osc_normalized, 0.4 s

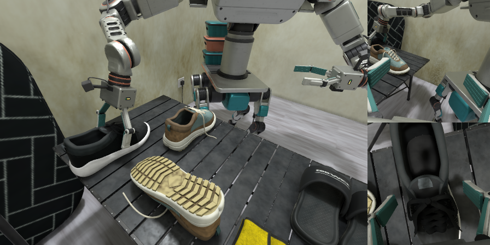R 613 -613 561, 25 -24 -94, -70 -71 -1, 132. L 469 84 722, -40 -91 -7, -92 40 -2, 144. Camera 1078 -437 952, -80 11 -59, 11 99 4

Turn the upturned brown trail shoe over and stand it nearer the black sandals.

[-0.066, 0.064, 0.476, 0.000, 0.000, 0.000, -0.83, 0.000, 0.000, 0.000, 0.000, 0.000, 0.000, -1.00]
